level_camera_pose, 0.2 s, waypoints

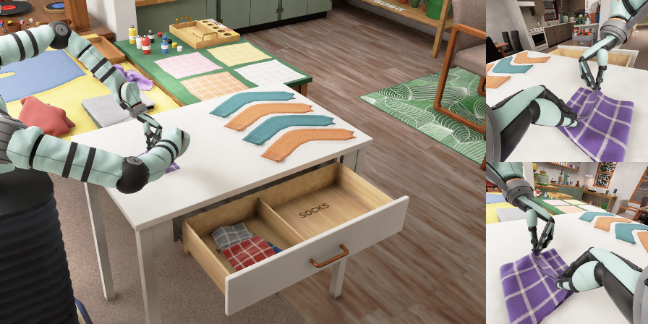R -245 958 1466, -54 82 19, 46 10 88, 0, tips 12 33 106, 16 41 105, 4 41 107. L -300 957 1550, -6 82 -57, -99 -10 -5, 0, tips 12 -32 106, 18 -41 105, 6 -43 107. Base. Camera 1853, 1 55 84, 100 -2 0
R439740616446582519546510588000t500500500i500500500m500500500 L425739638494582443401490495000t500500500i500500500m500500500 B500500500

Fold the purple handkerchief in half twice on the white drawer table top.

R442743618445582517546512588000t502521492i500488496m500493496 L428742639493582443401488495000t503475491i499513494m498509495
